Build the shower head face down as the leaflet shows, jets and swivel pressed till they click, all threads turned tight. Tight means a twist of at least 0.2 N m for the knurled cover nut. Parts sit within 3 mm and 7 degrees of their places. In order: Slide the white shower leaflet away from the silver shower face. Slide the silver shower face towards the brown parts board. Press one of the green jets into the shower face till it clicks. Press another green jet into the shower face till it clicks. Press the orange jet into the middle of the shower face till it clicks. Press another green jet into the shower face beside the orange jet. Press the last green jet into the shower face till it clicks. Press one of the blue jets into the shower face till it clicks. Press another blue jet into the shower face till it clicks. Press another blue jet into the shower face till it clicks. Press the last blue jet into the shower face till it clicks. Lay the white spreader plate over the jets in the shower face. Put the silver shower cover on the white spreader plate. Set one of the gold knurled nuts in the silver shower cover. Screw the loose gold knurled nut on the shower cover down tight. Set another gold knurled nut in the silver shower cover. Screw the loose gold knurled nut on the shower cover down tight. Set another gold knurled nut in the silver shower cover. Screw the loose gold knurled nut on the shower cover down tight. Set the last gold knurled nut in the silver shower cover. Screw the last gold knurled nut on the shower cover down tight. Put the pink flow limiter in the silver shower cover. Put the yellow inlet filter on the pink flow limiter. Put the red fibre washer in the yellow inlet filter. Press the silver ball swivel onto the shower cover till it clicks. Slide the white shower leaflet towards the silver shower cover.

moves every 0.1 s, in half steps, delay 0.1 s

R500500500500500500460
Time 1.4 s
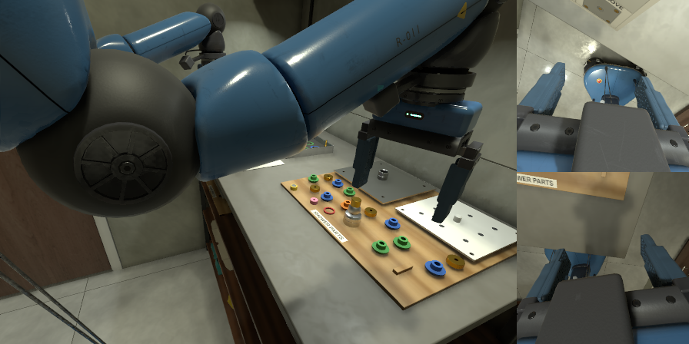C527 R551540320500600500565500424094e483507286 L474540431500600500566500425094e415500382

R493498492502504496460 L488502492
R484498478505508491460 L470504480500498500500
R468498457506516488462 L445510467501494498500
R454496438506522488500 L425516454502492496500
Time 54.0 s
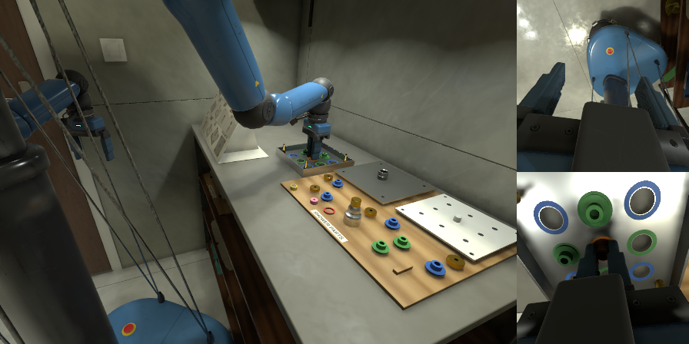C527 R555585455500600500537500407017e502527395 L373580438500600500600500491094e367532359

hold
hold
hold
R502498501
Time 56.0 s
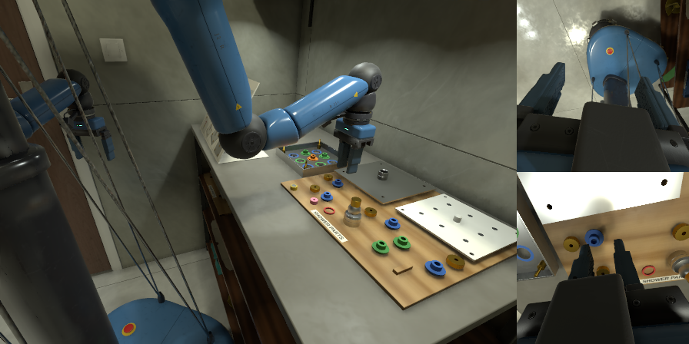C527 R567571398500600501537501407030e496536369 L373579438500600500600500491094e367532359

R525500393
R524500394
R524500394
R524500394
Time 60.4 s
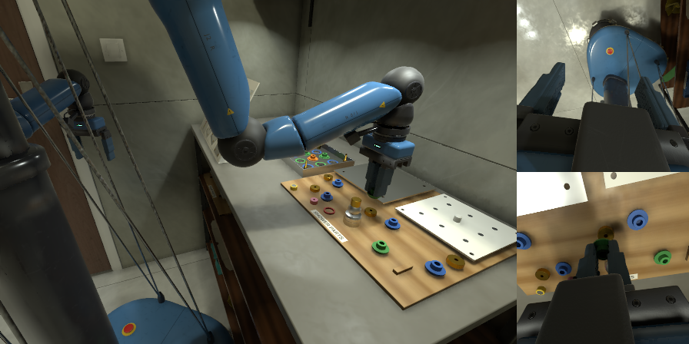C527 R572571377501600499537499407017e497536363 L373579438500600500600500491094e367532359

R478500607
R478500607
R480498608
R480498608
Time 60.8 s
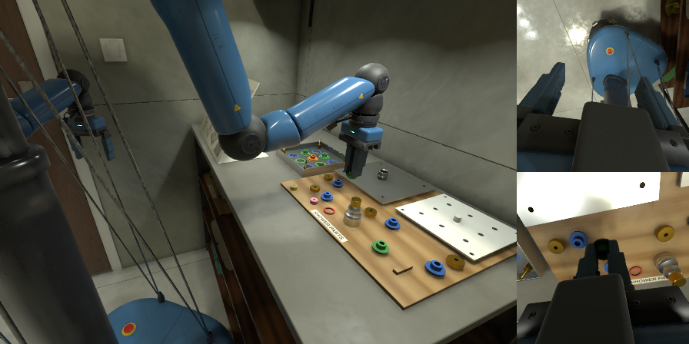C527 R567571403500600499537499407017e497535372 L373579438500600500600500491094e367532359

R480500608
R480500608
R479498605
R479498605
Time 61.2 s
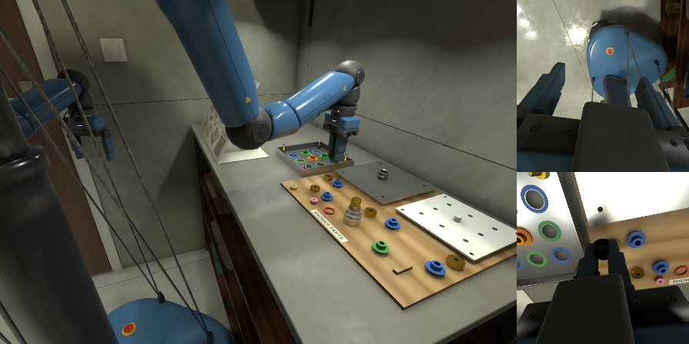C527 R563571425500600499537499407017e499533379 L373579438500600500600500491094e367532359

R483498591
R488498568
R493498541
R498500515
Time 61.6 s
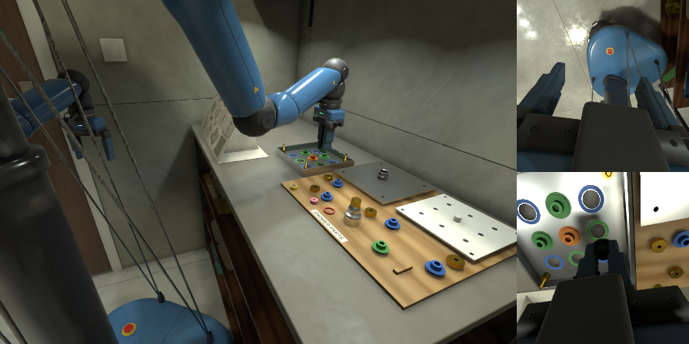C527 R559570443500600500537500407017e502529388 L373579438500600500600500491094e367532359

hold
R499498497
hold
R500506500
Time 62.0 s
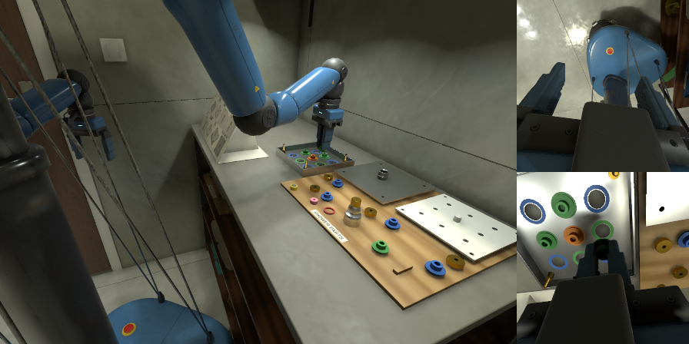C527 R559570443500600500537500407017e502529389 L373579438500600500600500491094e367532359

R500520500
R501536498
R501548498
R501544498
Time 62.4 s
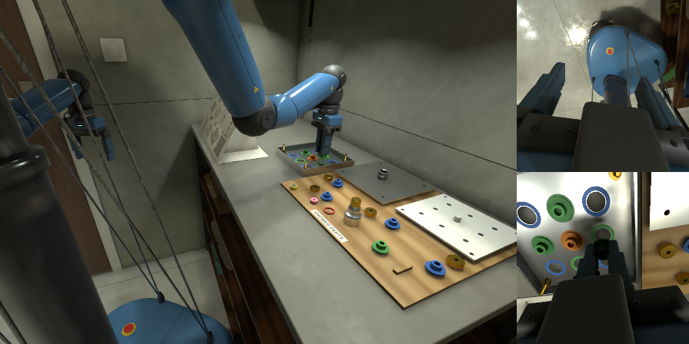C527 R559576443500600500537500407017e502529389 L373579438500600500600500491094e367532359

R500532500
R500522500
R498518499
R500522500
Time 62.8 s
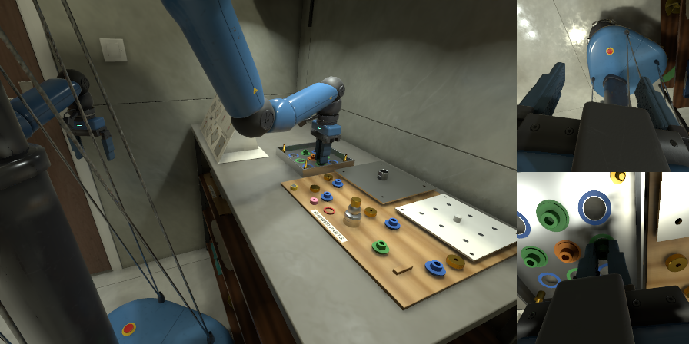C527 R559584443500600500537500407017e501530388 L373579438500600500600500491094e367532359

R500536500
R499538497
R499540497
hold
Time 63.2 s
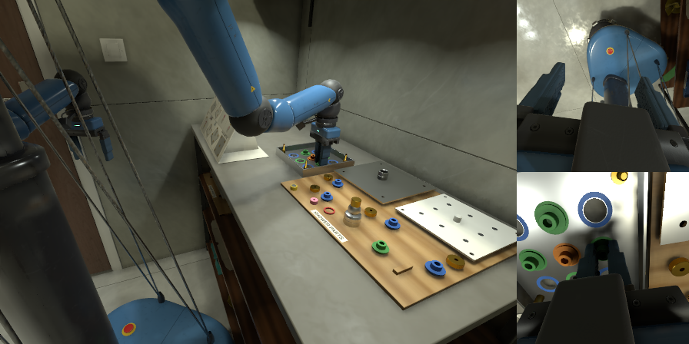C527 R559585443502600501537501407017e501529388 L372579437500600500600500491094e367532359

hold
R499518497
R499502497498500503510
R499500497
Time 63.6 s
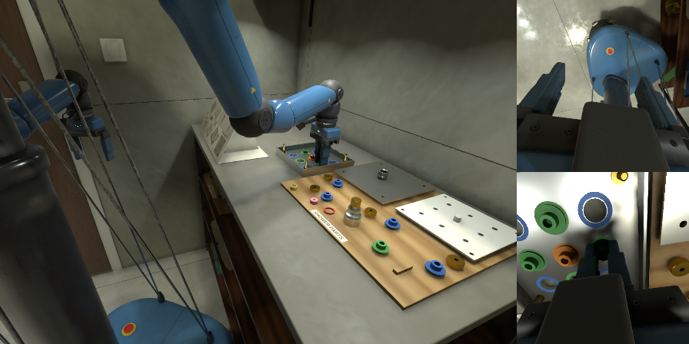C527 R559585443501600500537500407017e501530388 L373580438500600500600500491094e367532359

R498498499
hold
hold
hold
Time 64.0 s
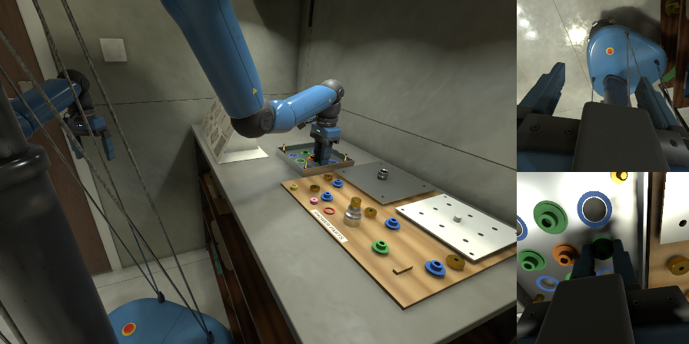C527 R559585443500600500537500407027e501530388 L373579438500600500600500491094e367532359

R502498501
R502484501
R500468500
R498456499
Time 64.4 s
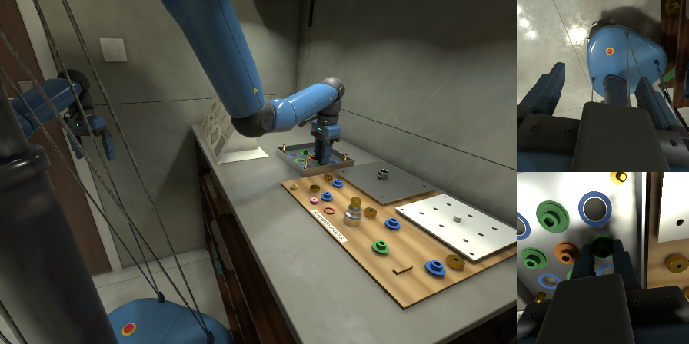C527 R559582443500600500537500407027e501530388 L373579438500600500600500491094e367532359

R499448494500500500503
R502444475
R503444450
R505464425
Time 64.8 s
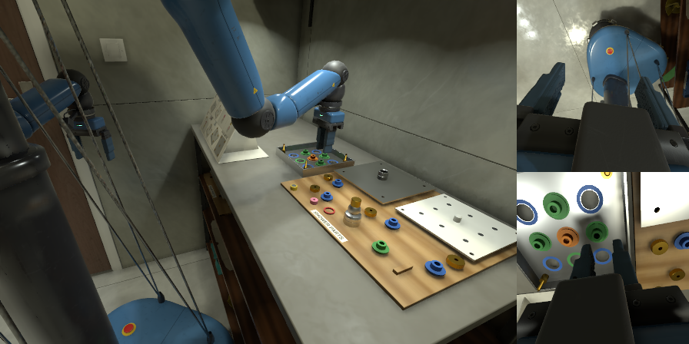C527 R559570439501600500537500407027e502530388 L373579438500600500600500491094e367532359

R506484407
R507496398501500498500
R507500398503500495500
R507502398502500494500
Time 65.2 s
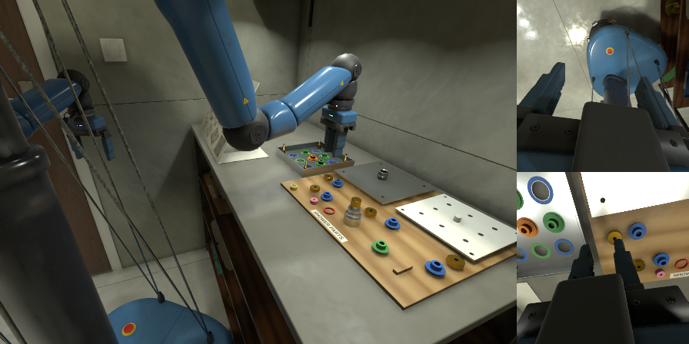C527 R561567419502600502537501407030e498534378 L373579438500600500600500491094e367532359

R509500399500500496500
R509500399499500494500
R509500399499500494500
R507500398498500496500
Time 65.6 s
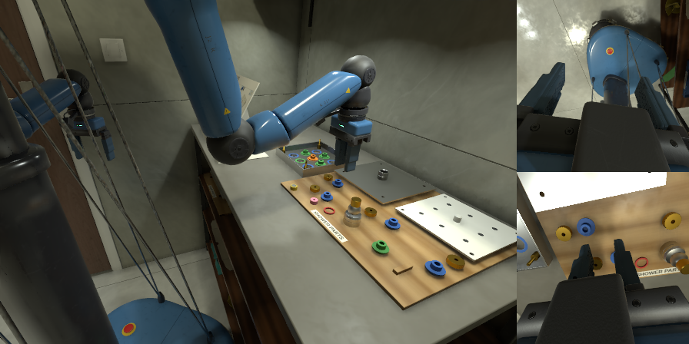C527 R563567394506600503537500407030e490538366 L373579438500600500600500491094e367532359

R508500397498500496500
R508500397497500498500
R507500398
R507500398496500500500
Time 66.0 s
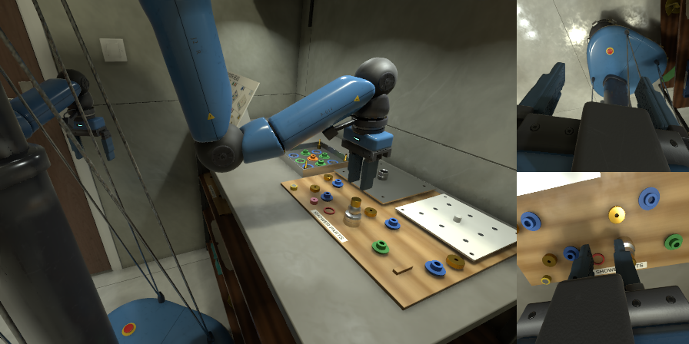C527 R565567371508600502537499407030e487538361 L373579438500600500600500491094e367532359

R507502398
R507504398496500502500
R506506404497500505500
R504514429497500508500
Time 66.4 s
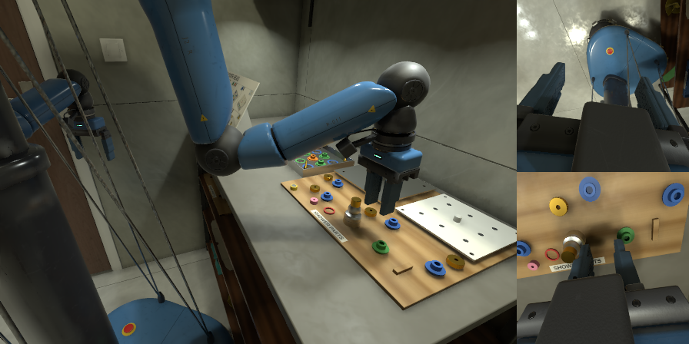C527 R566568348506600500537498407030e488538357 L373579438500600500600500491094e367532359

R502522459499500509500
R502516482
hold
hold
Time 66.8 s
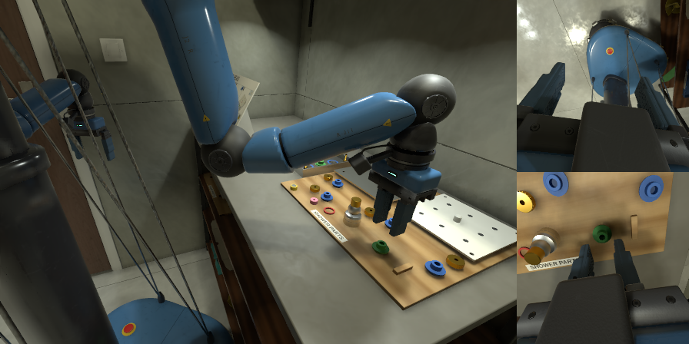C527 R566571343502600500538499407030e490538356 L373579438500600500600500491094e367532359

hold
R500516500499500502500
R499534502501500503500
R499544502
